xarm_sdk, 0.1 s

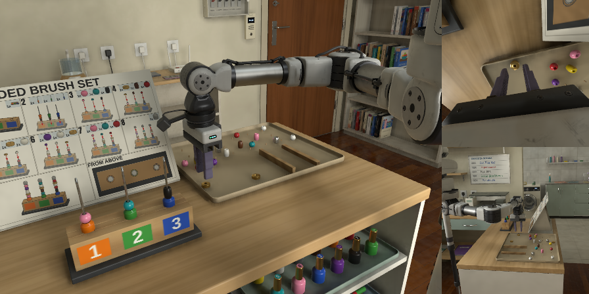R 659 197 49, 1 -2 -100, 100 0 1, 31. Base. Camera -18 516 426, 81 -44 -39, -49 -87 -3
arm.set_servo_cartesian([659.3, 197.1, 48.7, 179.3, 1.1, 90.0])
arm.set_gripper_position(241)
base.move(0.0, 0.0, 0.0)

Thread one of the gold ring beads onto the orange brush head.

arm.set_servo_cartesian([658.4, 197.0, 31.7, 179.3, 1.0, 89.9])
base.move(-0.1, 0.1, 0.0)
